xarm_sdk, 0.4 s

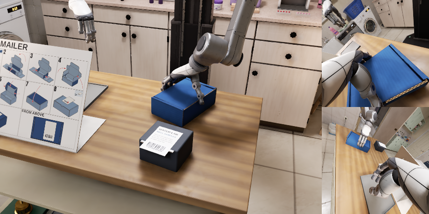R 545 -292 988, 0 0 -100, 71 70 0, 22, tips 15 31 134, 26 69 135, 6 70 136, -11 43 72. L 654 133 850, 3 5 -100, 36 93 6, 104, tips 7 25 126, 25 -124 126, 7 -124 127, -11 -123 125. Base. Camera 1654 341 1410, -82 -24 -51, -29 96 1
right.set_servo_cartesian([544.7, -291.8, 987.7, 179.8, 0.2, 134.7])
right.set_gripper_position(182)
right.move_thumb(15.4, 31.4, 134.4)
right.move_index(25.7, 69.5, 135.0)
right.move_middle(6.4, 70.2, 135.8)
right.move_ring(-10.7, 43.5, 71.5)
left.set_servo_cartesian([653.6, 133.0, 850.1, 176.5, 0.4, 158.9])
left.set_gripper_position(850)
left.move_thumb(7.0, 25.2, 125.8)
left.move_index(24.9, -123.7, 126.4)
left.move_middle(6.8, -124.3, 127.2)
left.move_ring(-11.1, -123.5, 125.1)
base.move(0.0, 0.0, 0.0)

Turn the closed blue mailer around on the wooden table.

right.set_servo_cartesian([544.9, -291.6, 987.5, 179.8, 0.2, 134.7])
right.move_thumb(15.4, 31.9, 134.4)
right.move_middle(6.3, 70.1, 135.7)
right.move_ring(-10.7, 43.5, 70.9)
left.set_servo_cartesian([659.6, 141.9, 847.4, 176.1, 0.2, 148.0])
left.move_thumb(-1.0, 10.8, 129.9)
left.move_index(25.2, -116.9, 128.9)
left.move_middle(6.8, -122.9, 127.2)
left.move_ring(-10.2, -117.5, 127.1)
